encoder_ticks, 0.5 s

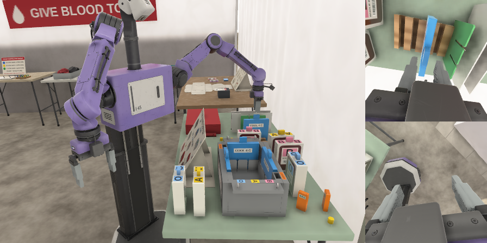R joints 157 -14 -37 124 48 -58 -39, 374 -406 323, 0 0 -100, 0 -100 0, 94. L joints 167 52 -45 85 -15 -58 -166, 322 678 223, 0 0 -100, -64 77 0, 34. Torso joints 780. Base. Camera 1016 -671 724, -66 66 -36, 72 69 -5
3835,1891,1625,3459,2597,1387,1604,94,3948,2640,1537,3014,1882,1388,162,34,780,0,0,2048

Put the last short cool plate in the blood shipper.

3835,1892,1624,3459,2596,1388,1603,94,3895,2689,1567,2997,1846,1437,160,34,780,0,0,2048
